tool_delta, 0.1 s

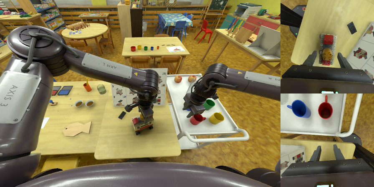R 281 511 276, 0 100 0, 19 0 -98, 41. L 15 512 252, -5 100 -2, -39 0 92, 70. Base. Head -1 50. Camera 668, 0 77 64, 100 0 0

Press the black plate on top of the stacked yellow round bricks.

R500500500 L500500500500500500505 B500500500
